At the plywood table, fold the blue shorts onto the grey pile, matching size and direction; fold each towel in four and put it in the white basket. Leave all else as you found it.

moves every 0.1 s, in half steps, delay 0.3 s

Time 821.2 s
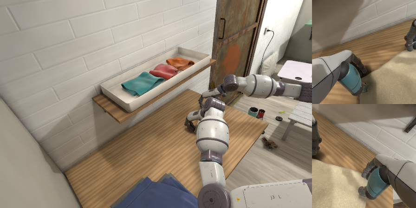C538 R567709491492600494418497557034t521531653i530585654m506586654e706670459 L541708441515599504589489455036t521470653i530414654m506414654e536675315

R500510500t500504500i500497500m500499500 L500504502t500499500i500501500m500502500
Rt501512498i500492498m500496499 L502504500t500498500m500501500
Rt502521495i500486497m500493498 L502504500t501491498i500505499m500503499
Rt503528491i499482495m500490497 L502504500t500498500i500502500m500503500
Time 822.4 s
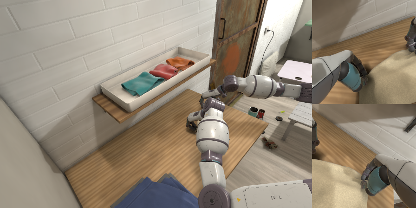C538 R567710491492600495418497557001t523552649i529573653m506574652e706671459 L543709441516599504589487456001t523448648i530428651m506426651e536676315

Rt501518493i500484494m501493498 Lt502482493i499515495m500504500
L502504500t502481492i499517494m501505499
Rt502520492i499483494m500493498 L502504500i500518494m501505499
Rt502521491i499481493 L504504498t502480492
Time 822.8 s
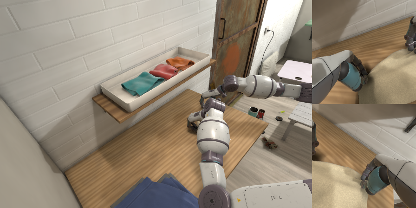C538 R567709491492600495418497557000t523552650i530572653m506572652e706671459 L543709440516599504589487456000t523447649i529427652m506430651e536676315

Rt502522490m500492497 L504504498t502479491i500519493m500505498
Rt503523490i500480492m500492497 Lt502478491m500506498
R502510500 L502506500i499520493
Rt502524490i499480492 Lt502478490
